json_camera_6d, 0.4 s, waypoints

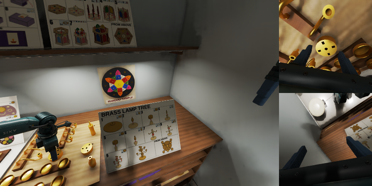R 406 22 267, 0 88 47, -100 -1 2, 110. L -460 316 494, -15 93 34, 74 33 -59, 72. Base. Head 1 29. Camera 565, 0 -87 -49
{"right": {"position": [0.406, 0.022, 0.267], "rotation": [-0.017, 0.475, -0.880, -1.000, -0.007, 0.016], "gripper": 0.110}, "left": {"position": [-0.460, 0.316, 0.494], "rotation": [0.656, -0.162, 0.737, 0.740, 0.332, -0.585], "gripper": 0.072}, "base": [0.000, 0.000, 0.000], "head": [0.017, 0.509]}

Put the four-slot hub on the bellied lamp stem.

{"right": {"position": [0.406, 0.022, 0.266], "rotation": [-0.018, 0.488, -0.873, -1.000, -0.009, 0.015], "gripper": 0.110}, "left": {"position": [-0.457, 0.330, 0.504], "rotation": [0.654, -0.166, 0.738, 0.741, 0.335, -0.582], "gripper": 0.072}, "base": [0.000, 0.000, 0.000], "head": [0.017, 0.509]}
